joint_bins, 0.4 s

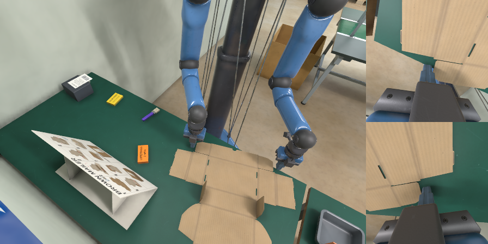R joints -12 -16 109 0 -93 21, 327 -162 22, 0 0 -100, -15 -99 0, 0. L joints 6 -7 102 0 -95 -15, 389 250 23, 0 0 -100, -15 -99 0, 0. Torso joints 759. Base. Camera 859 -193 841, -63 -3 -78, -11 99 5

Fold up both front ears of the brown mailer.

118 131 121 128 132 138 1 122 127 124 128 133 134 1 128 128 128 128
